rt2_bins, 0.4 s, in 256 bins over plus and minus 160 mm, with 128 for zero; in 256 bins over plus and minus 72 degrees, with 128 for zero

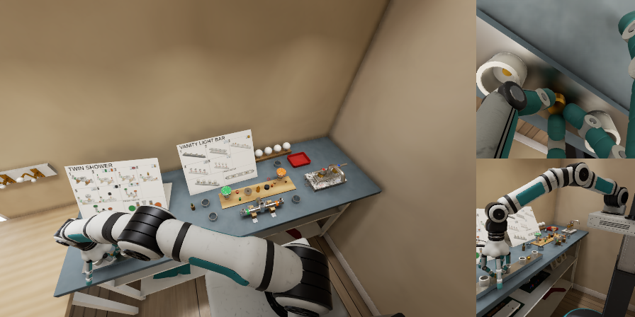R 415 615 52, 0 0 -100, -31 -95 0, 14, tips 0 -14 146, 88 -29 145, 9 13 147, -8 13 146, -100 -32 140. Base. Camera 19 167 910, 66 -21 -72, -30 -95 0

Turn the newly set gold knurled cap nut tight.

0 128 128 130 128 128 194 229 128 125 128 128 128 128 129 130 128 127 130 128 128 128 128 128 128 128
